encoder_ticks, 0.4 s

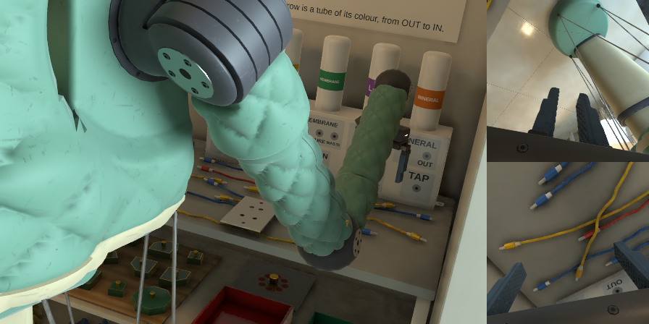R joints 39 -2 -17 78 10 -116 20, 886 -59 981, 0 0 -100, 0 100 0, 110. L joints 96 59 -110 138 -74 80 30, 431 207 1125, -41 -7 -91, -62 -71 33, 23. Torso joints 859. Base. Camera -438 -717 1535, 72 59 -37, 66 -75 9
2490,2024,1849,2941,2164,732,2270,110,3145,2719,796,3616,1205,2955,2392,23,859,0,0,2048

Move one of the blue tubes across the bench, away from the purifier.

2490,2024,1850,2941,2164,732,2270,110,3145,2718,796,3616,1206,2955,2392,23,859,4,92,2005
